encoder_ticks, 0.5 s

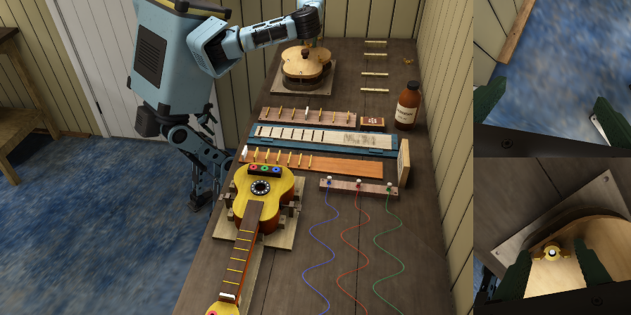R joints 132 45 -106 96 -79 85 32, 532 -256 992, 0 0 -100, 28 -96 0, 54. L joints 25 3 26 26 -111 35 49, 260 272 361, 38 -36 -85, -70 -72 -1, 110. Torso joints 423. Base. Camera -680 -1447 1825, 40 63 -66, 79 -60 -10
3546,2558,839,3136,1152,3010,2416,54,2330,2085,2346,2338,782,2447,2604,110,423,0,0,2048

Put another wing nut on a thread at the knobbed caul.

3589,2499,876,3065,1131,2966,2410,57,2328,2083,2348,2346,775,2449,2610,110,423,0,0,2048
